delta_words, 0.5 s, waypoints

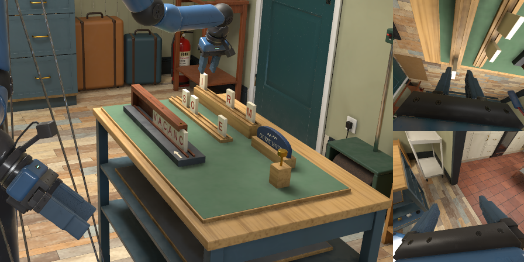R -164 497 818, 80 58 -11, 7 -28 -96, 94. L 62 572 1986, -17 92 34, -90 0 -43, 34. Base. Camera 720, 2 38 93, 100 -4 0

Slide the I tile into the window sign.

R right 0 L left 1 down 5 away 25 tipaway 0 B500500500
